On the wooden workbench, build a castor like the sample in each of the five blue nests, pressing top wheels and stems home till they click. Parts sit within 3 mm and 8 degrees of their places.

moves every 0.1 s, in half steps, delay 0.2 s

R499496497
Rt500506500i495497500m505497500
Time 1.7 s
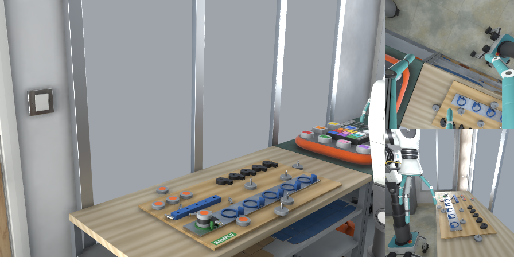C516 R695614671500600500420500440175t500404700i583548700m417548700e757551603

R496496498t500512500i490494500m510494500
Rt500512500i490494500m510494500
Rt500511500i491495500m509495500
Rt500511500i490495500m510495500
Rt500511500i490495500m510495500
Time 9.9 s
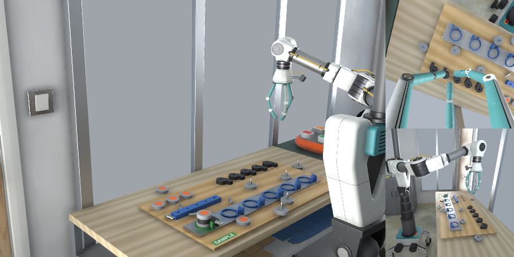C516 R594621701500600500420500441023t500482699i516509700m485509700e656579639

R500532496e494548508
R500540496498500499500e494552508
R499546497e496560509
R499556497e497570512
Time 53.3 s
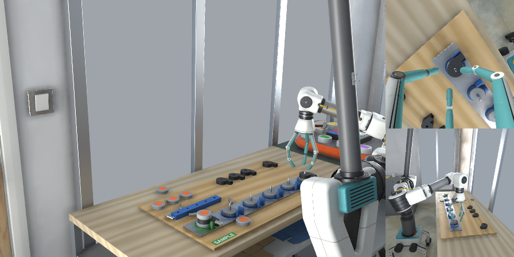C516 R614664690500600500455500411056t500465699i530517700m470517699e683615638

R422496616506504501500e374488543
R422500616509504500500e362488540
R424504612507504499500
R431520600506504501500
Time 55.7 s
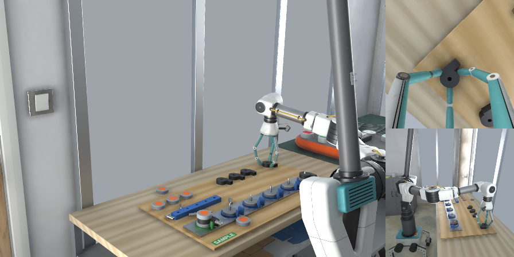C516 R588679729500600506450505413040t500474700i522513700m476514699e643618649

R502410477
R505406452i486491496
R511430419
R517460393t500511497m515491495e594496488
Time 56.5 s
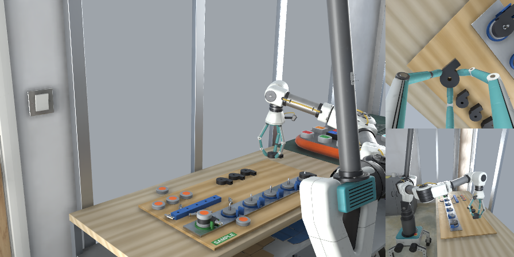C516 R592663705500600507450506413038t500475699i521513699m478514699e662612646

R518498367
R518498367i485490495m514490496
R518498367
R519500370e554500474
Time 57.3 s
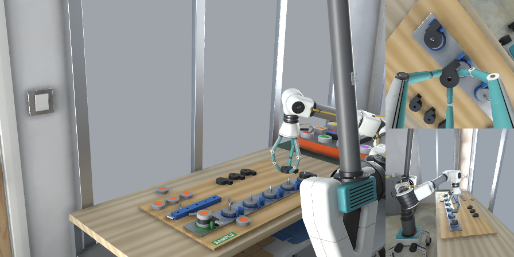C516 R598664664500600507450506413038t500475699i521513699m477513699e684614638

hold
hold
R499496497498500499500
hold
hold
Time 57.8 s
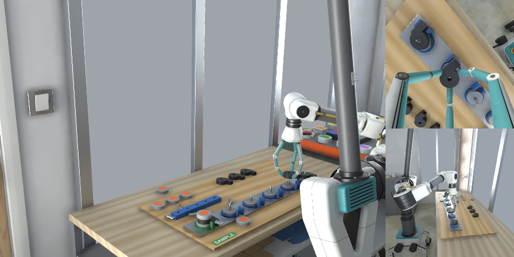C516 R599665662500600506450505413038t500475699i521513699m477513699e685615637

R499506497497496501500
R501516498497494503500
R501530498
R501536498
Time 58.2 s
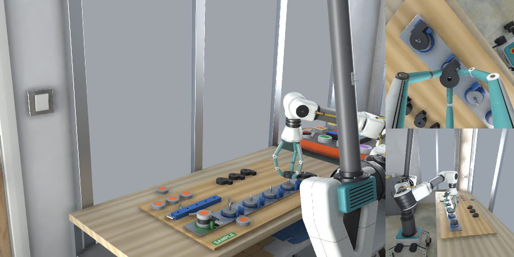C516 R599667662500600504452504413038t500475699i521513699m477513699e685615637

R500534496
R499526497
R499514497i486489495
R501506498
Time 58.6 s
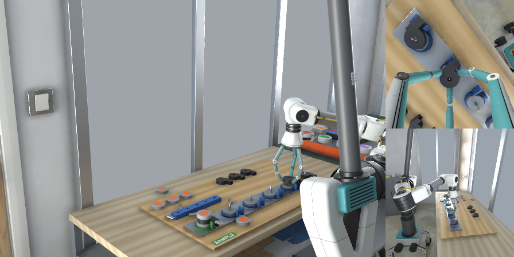C516 R598673662499600503452503412038t500475699i521513699m477513699e686617636

hold
hold
hold
R499496497t500506499i493495498m507495498
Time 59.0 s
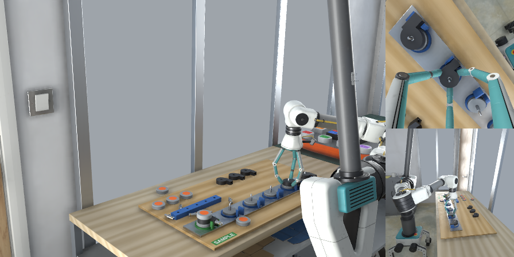C516 R599674662499600503452503412038t500475699i521512699m477513699e687618636

Rt500499500i500500501m500500501
Ri501500500m499500500
Rt500499500i501501500m499501500
R499494497t500498500i502501499m498501499
R499486497t500497500i502501500
R496460498t500493500i506503500m495503500
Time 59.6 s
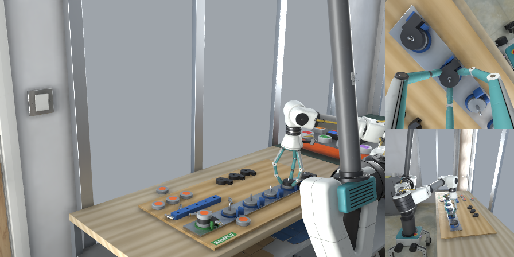C516 R599674662499600503452503412042t500473699i523514699m475515699e687618636

R490436508i506503500
R463440536498500499500
R435462569m498501500e421478536
R413486592496500498500
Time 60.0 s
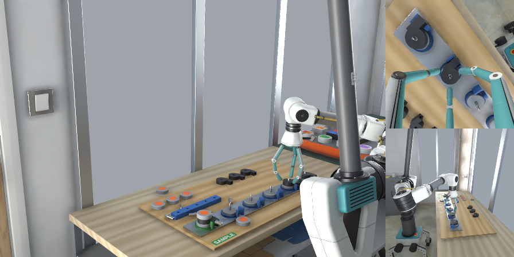C516 R597666664499600504452503412055t500466699i529517699m471517699e683615638

R404494601498502499500
R404496601498502499500
R404498601t500499500
R404500601500502500500e369492525
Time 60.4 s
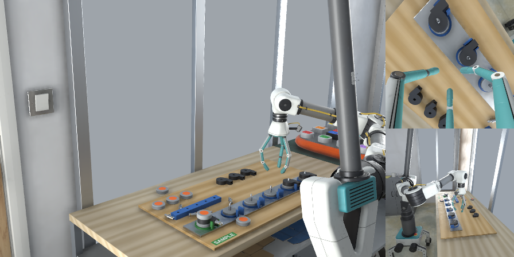C516 R584664678500600501452501412056t500466699i530517699m470518699e664613645

R407504600500502500500e367490515
R417516589
R433528573502500501500
R458528542
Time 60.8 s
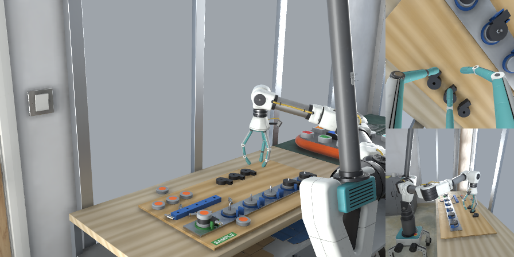C516 R566665697501600498451499413057t500465699i530517699m470518699e641611649

R482516520
hold
hold
hold
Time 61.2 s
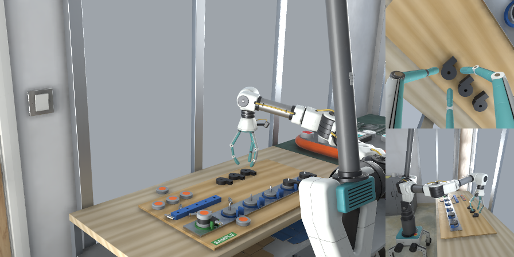C516 R560669703500600499451499413057t500465699i530517699m470518699e633612649

R499514497
R499530497502500501500
R499542497
R499544497502502501500t500502500i498499500m502499500
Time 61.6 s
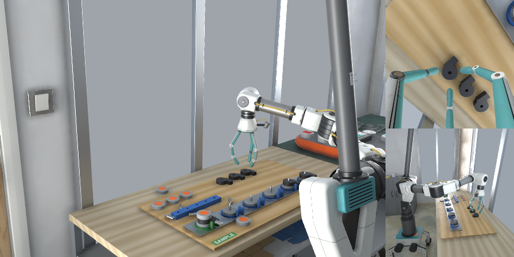C516 R560671703500600500451500413057t500465699i530517699m470518699e634614649

R500536496t500504500i496498500m504498500
R500526496
Rt500504500i496498500m504498500
R499504497t500504500i496498500m504497500
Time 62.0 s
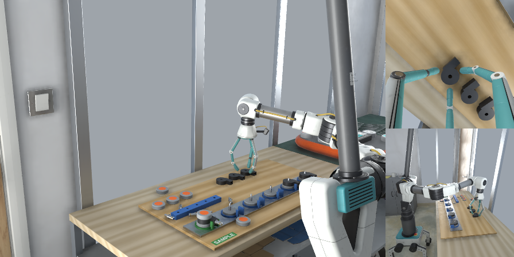C516 R560678703500600500450500413051t500468699i527516699m472516699e635617649

Rt500504500i496498500
Rt500504500i496498500m504498500
Rt500504500i496498500m504498500
R500492496t500499500i501500500m500500501
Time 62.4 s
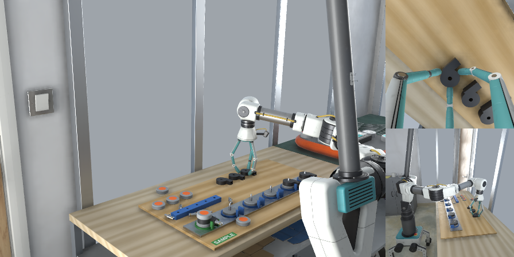C516 R560679703500600500450500413042t500472699i523514699m476514699e635618649

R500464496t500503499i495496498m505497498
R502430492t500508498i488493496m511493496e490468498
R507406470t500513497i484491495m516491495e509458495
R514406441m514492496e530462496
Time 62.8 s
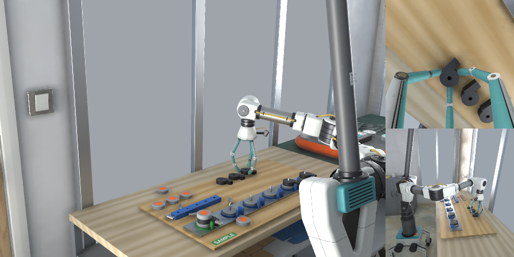C516 R560673703500600500450500413038t500473699i521513699m479513699e635616649

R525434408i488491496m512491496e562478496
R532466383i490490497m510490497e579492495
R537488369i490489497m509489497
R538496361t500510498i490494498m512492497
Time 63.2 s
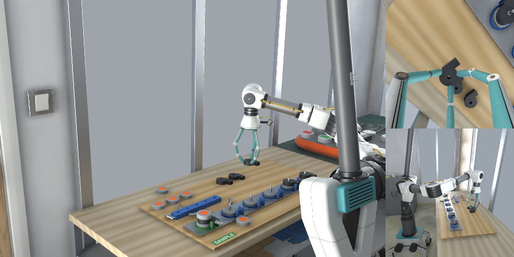C516 R564663691499600501450501413026t500478698i514509697m484511698e644610648

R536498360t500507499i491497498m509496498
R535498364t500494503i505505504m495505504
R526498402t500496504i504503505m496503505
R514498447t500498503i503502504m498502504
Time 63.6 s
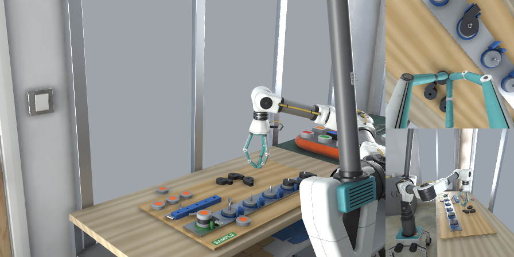C516 R570663668499600501450501413004t500488696i506503696m494503696e658611647

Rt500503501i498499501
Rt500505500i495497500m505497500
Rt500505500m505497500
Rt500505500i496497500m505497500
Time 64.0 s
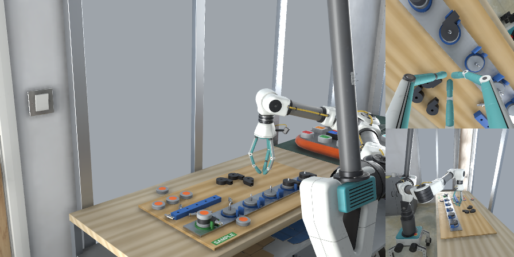C516 R572663662500600501450500413009t500487700i508505700m492505700e660612646

Rt500501500i503501500m497501500
R491498514498496504500t500494500i508505500m492505500
R479498536495490506500t500488500i512508500m487508500
R463502565491486509500t500484500i515509500m485509500
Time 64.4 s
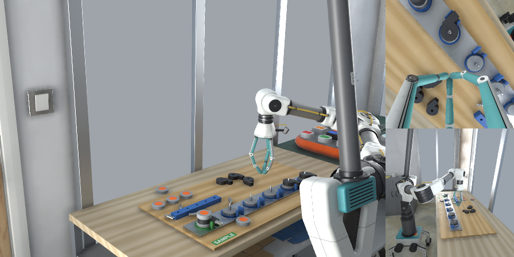C516 R571663663499600500451499413012t500487700i511506700m490506700e660612646

R453510582490484511500t500483500i515509500m484509500
R453522582491486509500
R461534570495490506500
R473530545
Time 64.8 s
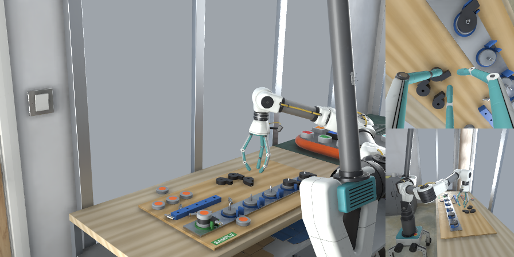C516 R564665674494600494458492409049t500469700i526515700m473515700e653614648

R485518522e488506501
R496504505
hold
hold
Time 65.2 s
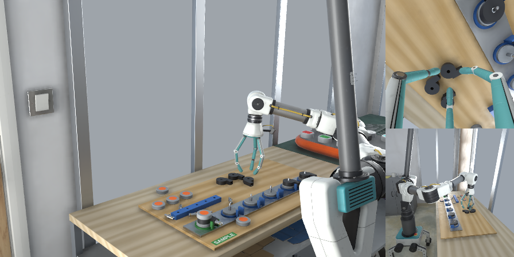C516 R561669680493599492461490409052t500468700i528516700m472516700e649615649

hold
R499514497501502503500t500497500i502501500m498501500
R499530497
R499544497t500498500
R499544497t500503500i497498500m504498500
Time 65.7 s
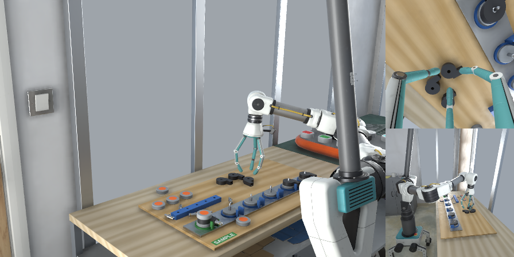C516 R561670680492599493460490409055t500466700i529517700m471517700e650616649

R499536497t500505500i495497500m505497500
R500526496t500505500m505497500
R499514497t500505500i495497500m506497500
Rt500505500i495497500m506497500
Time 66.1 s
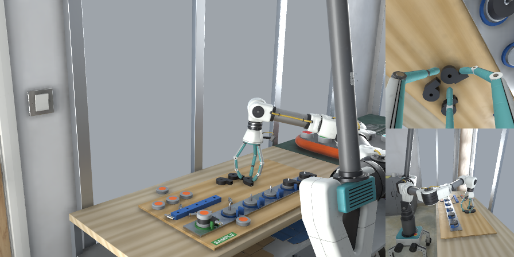C516 R561678680492599493460490409047t500470700i525515700m474515700e651619649

Rt500505500i495497500m505497500
Rt500501500i498499499m502498499
Rt500505498i492496497m508495497
Rt500510497i486492495m515492495
